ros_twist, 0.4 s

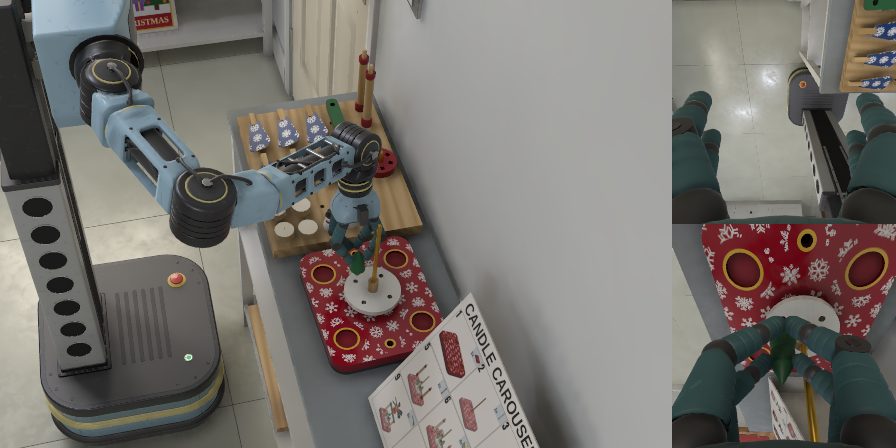R 454 -398 126, 0 -21 -98, 100 6 -1, 0, tips 19 -6 131, 19 7 131, -19 14 131, -19 -17 131. L 402 254 320, 0 0 -100, 0 -100 0, 112, tips 19 66 131, 19 -66 131, -19 -66 131, -19 66 131. Base. Camera 125 -1450 1475, 17 63 -76, 97 -22 4

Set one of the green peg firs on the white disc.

right_twist: {linear: {x: 0.002, y: 0.001, z: -0.005}, angular: {x: 0.00, y: 0.00, z: 0.00}}
right_gripper: {position: 0.000}
right_thumb: {thumb_x: 0.000, thumb_y: 0.000, thumb_z: 0.000}
right_index: {index_x: 0.000, index_y: 0.000, index_z: 0.000}
right_middle: {middle_x: 0.000, middle_y: 0.000, middle_z: 0.000}
right_ring: {ring_x: 0.000, ring_y: 0.000, ring_z: 0.000}
left_twist: {linear: {x: 0.000, y: 0.000, z: 0.000}, angular: {x: 0.00, y: 0.00, z: 0.00}}
left_gripper: {position: 0.112}
left_thumb: {thumb_x: 0.000, thumb_y: 0.000, thumb_z: 0.000}
left_index: {index_x: 0.000, index_y: 0.000, index_z: 0.000}
left_middle: {middle_x: 0.000, middle_y: 0.000, middle_z: 0.000}
left_ring: {ring_x: 0.000, ring_y: 0.000, ring_z: 0.000}
cmd_vel: {linear: {x: 0.000, y: 0.000}, angular: {z: 0.000}}
